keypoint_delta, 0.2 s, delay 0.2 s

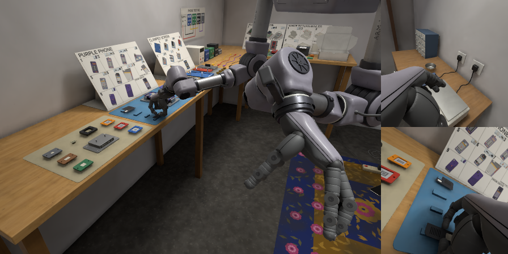R -148 450 943, -3 100 -4, -74 0 67, 7, tips 15 31 108, 22 61 109, 5 44 65, -12 41 57, -27 38 52. L 138 252 234, -49 75 -44, -71 -5 70, 96, tips 15 12 123, 26 -105 124, 5 -106 125, -16 -106 122, -40 -102 103. Base. Camera 457, 0 48 88, 100 1 0

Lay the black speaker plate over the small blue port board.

R506464526495500504505500495t501507497i500495497m500501498r500501499l500500499 L500500500 B500500500
